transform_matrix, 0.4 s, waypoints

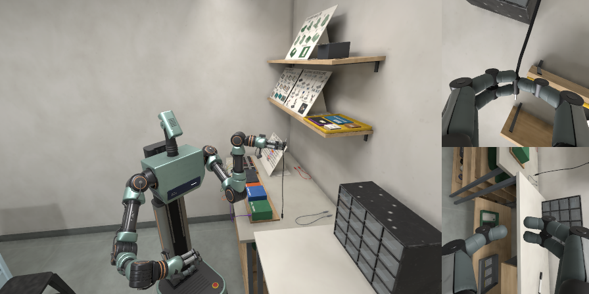R 541 -239 1052, 7 88 -47, 32 43 85, 21, tips 0 -20 129, 12 19 130, -12 18 131. L 573 327 1381, 85 51 -14, -52 79 -31, 3, tips 0 12 130, 12 -7 130, -12 -9 131. Base. Camera 1148 -598 1800, -70 62 -35, 68 73 -8
right matrix: -0.946 0.316 0.068 0.541 0.206 0.426 0.881 -0.239 0.250 0.847 -0.469 1.052; gripper: 0.021; thumb: 0.000 -0.020 0.129; index: 0.012 0.019 0.130; middle: -0.012 0.018 0.131
left matrix: 0.048 -0.522 0.851 0.573 -0.339 0.793 0.506 0.327 -0.939 -0.313 -0.139 1.381; gripper: 0.003; thumb: 0.000 0.012 0.130; index: 0.012 -0.007 0.130; middle: -0.012 -0.009 0.131
base: 0.000 0.000 0.000

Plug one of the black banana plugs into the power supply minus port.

right matrix: -0.832 0.530 0.164 0.564 0.337 0.249 0.908 -0.196 0.440 0.811 -0.386 1.041; index: 0.012 0.019 0.131
left matrix: -0.001 -0.258 0.966 0.630 -0.264 0.932 0.248 0.255 -0.964 -0.255 -0.069 1.403; gripper: 0.000; thumb: 0.000 0.001 0.122; index: 0.012 0.000 0.126; middle: -0.012 0.001 0.126
